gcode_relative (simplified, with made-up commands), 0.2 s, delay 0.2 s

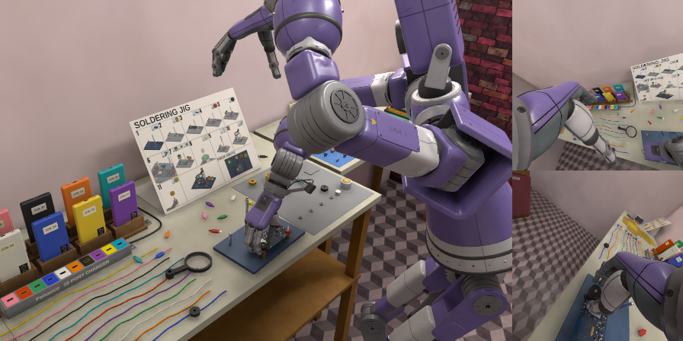R 424 71 53, 0 0 -100, 50 87 0, 37, tips 15 20 125, 24 72 125, 6 73 125, -10 40 66. L 464 110 541, 0 0 -100, -100 0 0, 96, tips 15 12 123, 21 -106 124, 4 -106 125, -13 -107 122. Base. Camera 281 1041 877, 14 -84 -52, -98 -19 3

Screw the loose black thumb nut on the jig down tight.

T1 G91 G1 X-0.7 Y0.5 Z-0.3 A0.0 B0.1 C9.5 S29.3
T1 M100 (thumb) 0.0 1.1 0.0
T1 M100 (index) 0.6 -0.5 0.0
T1 M100 (middle) 0.0 -1.3 -0.1
T1 M100 (ring) 0.0 0.1 1.4
